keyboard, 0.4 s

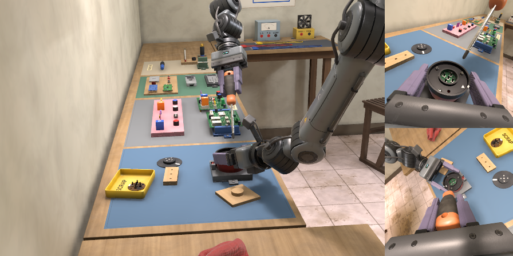R 94 342 1276, -1 74 -68, -92 25 30, 33. L 86 486 1154, -48 31 82, 86 -1 51, 81. Base. Camera 544, -1 33 94, 100 4 0

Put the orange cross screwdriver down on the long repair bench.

R> a14 f60 w45 k10 e27 j12 x13 L> x9
